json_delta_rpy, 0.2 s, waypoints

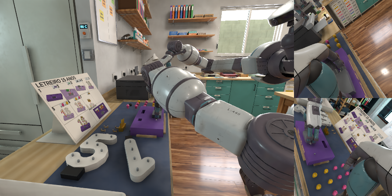R 697 -295 218, 1 0 -100, 76 65 1, 50, tips 21 10 154, 21 106 155, 8 54 93. L 715 6 76, 3 0 -100, 1 100 0, 58, tips 20 -17 153, 33 -96 154, 9 -96 155. Base. Camera 683 716 354, 12 -96 -27, -99 -13 0

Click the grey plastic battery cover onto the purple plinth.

{"right": {"position": {"x": 0.6, "y": -0.3, "z": 0.3}, "rotation": {"roll": 0.5, "pitch": -0.1, "yaw": -0.5}, "grip": 0.43, "thumb": {"thumb_x": 0.3, "thumb_y": -0.5, "thumb_z": -1.0}, "index": {"index_x": 0.0, "index_y": 0.4, "index_z": 0.0}, "middle": {"middle_x": 0.0, "middle_y": 0.0, "middle_z": 0.1}}, "left": {"position": {"x": -0.9, "y": 0.1, "z": 5.6}, "rotation": {"roll": 0.1, "pitch": -0.1, "yaw": -0.3}, "grip": 0.36, "thumb": {"thumb_x": 3.0, "thumb_y": -37.2, "thumb_z": -8.0}, "index": {"index_x": -1.0, "index_y": 17.4, "index_z": -2.8}, "middle": {"middle_x": 0.1, "middle_y": 18.8, "middle_z": -5.6}}, "base": {"forward": -0.2, "left": 0.7, "turn_left": 0.0}}
